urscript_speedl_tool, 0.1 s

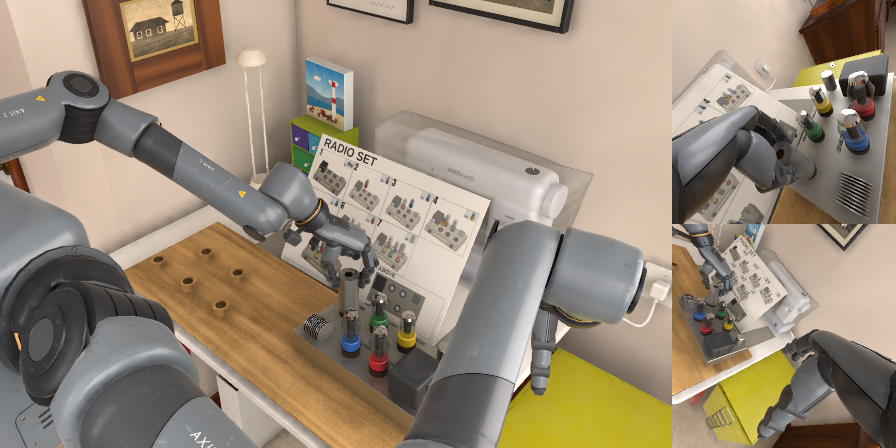R 241 543 532, 0 100 0, 29 0 96, 96, tips 17 -13 122, 29 106 123, 6 107 125, -18 107 121. L 17 728 885, 1 100 -2, -99 1 -13, 30, tips 17 -22 123, 26 -69 125, 6 -69 124, -14 -43 56. Camera 874, -1 56 83, 100 1 0

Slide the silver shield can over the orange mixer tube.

speedl(in_tool([0.000, 0.000, 0.000, 0.00, 0.00, 0.00]), a=5) # right
rq_move(0) # right
set_thumb([0.000, 0.000, 0.000]) # right
set_index([0.000, 0.000, 0.000]) # right
set_middle([0.000, 0.000, 0.000]) # right
set_ring([0.000, 0.000, 0.000]) # right
speedl(in_tool([-0.003, 0.002, 0.035, 0.00, 0.00, 0.00]), a=5) # left
rq_move(215) # left
set_thumb([0.000, 0.000, 0.000]) # left
set_index([0.000, 0.000, 0.000]) # left
set_middle([0.000, 0.000, 0.000]) # left
set_ring([0.000, 0.000, 0.000]) # left
